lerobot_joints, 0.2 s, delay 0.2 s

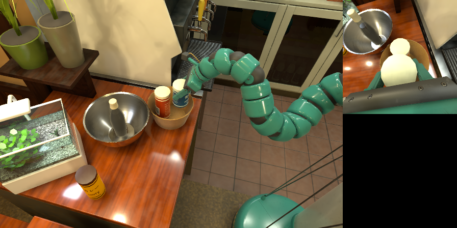R joints 3 14 -28 30 -60 -37 -30, 716 -143 185, 62 1 -79, 2 -100 0, 67. Torso joints 749. Camera 575 499 824, 16 -62 -77, -97 -26 0
{"j1.pos": 3.0, "j2.pos": 13.8, "j3.pos": -28.3, "j4.pos": 30.4, "j5.pos": -60.2, "j6.pos": -36.9, "j7.pos": -30.3, "grip.pos": 60, "t1.pos": 748.9}

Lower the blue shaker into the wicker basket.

{"j1.pos": 4.4, "j2.pos": 12.7, "j3.pos": -28.8, "j4.pos": 30.1, "j5.pos": -58.4, "j6.pos": -35.7, "j7.pos": -30.0, "grip.pos": 51, "t1.pos": 749.0}
